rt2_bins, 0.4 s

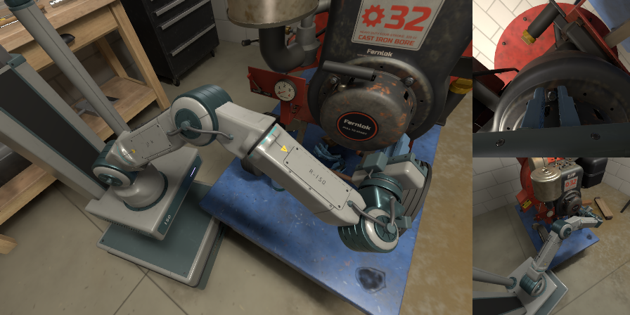R 756 168 379, 27 96 0, -61 17 -77, 16. Base. Camera 580 -220 775, -31 54 -78, 94 32 -15

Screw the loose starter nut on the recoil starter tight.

0 115 77 124 124 116 128 141 128 128 128
